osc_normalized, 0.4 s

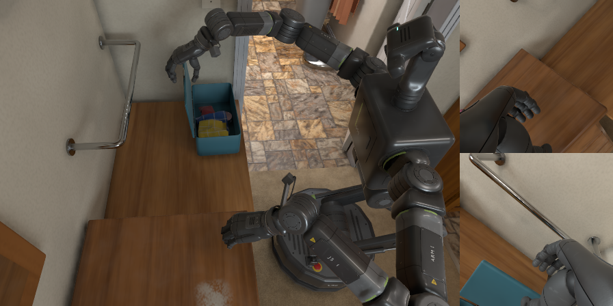R 687 -199 339, 9 1 -100, 99 13 9, 50, tips 15 15 124, 21 79 125, 4 80 125, -12 80 121, -28 82 110. L 481 313 238, 0 0 -100, -99 12 0, 50, tips 15 -14 124, 21 -79 125, 4 -80 125, -13 -80 121, -27 -81 110. Base. Camera 544 628 1021, -2 -60 -80, -100 -1 3

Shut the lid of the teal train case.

[-0.001, -0.002, -0.055, 0.000, 0.000, 0.000, -0.04, 0.000, 0.000, 0.000, 0.000, 0.000, 0.000, 0.000, 0.000, 0.000, 0.000, 0.000, 0.000, 0.000, 0.000, 0.000, 0.000, 0.000, 0.000, 0.000, 0.000, 0.000, -0.04, 0.000, 0.000, 0.000, 0.000, 0.000, 0.000, 0.000, 0.000, 0.000, 0.000, 0.000, 0.000, 0.000, 0.000, 0.000, 0.000, 0.000, 0.000]
